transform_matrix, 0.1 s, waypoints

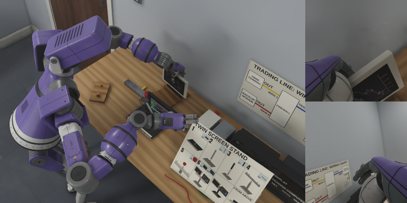R 511 -363 1216, 75 31 -58, 60 -69 41, 58, tips 15 11 124, 24 83 126, 6 84 125, -10 40 66. L 684 113 907, 0 0 -100, -94 -34 0, 36, tips 16 -21 124, 20 -72 125, 4 -72 125, -13 -72 122. Base. Camera 74 -1102 2320, 23 60 -77, 95 -32 3
right matrix: 0.270 0.598 0.755 0.511 0.654 -0.689 0.313 -0.363 0.707 0.409 -0.577 1.216; gripper: 0.058; thumb: 0.015 0.011 0.124; index: 0.024 0.083 0.126; middle: 0.006 0.084 0.125; ring: -0.010 0.040 0.066
left matrix: 0.337 -0.941 0.005 0.684 -0.941 -0.337 -0.004 0.113 0.005 -0.003 -1.000 0.907; gripper: 0.036; thumb: 0.016 -0.021 0.124; index: 0.020 -0.072 0.125; middle: 0.004 -0.072 0.125; ring: -0.013 -0.072 0.122
base: 0.000 0.000 0.000

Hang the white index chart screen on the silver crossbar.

right matrix: 0.275 0.601 0.751 0.511 0.654 -0.689 0.312 -0.363 0.705 0.405 -0.583 1.216
left matrix: 0.339 -0.941 0.002 0.684 -0.941 -0.339 -0.005 0.113 0.005 -0.001 -1.000 0.916; gripper: 0.021; thumb: 0.017 -0.041 0.119; index: 0.020 -0.061 0.123; middle: 0.004 -0.065 0.123; ring: -0.013 -0.069 0.121
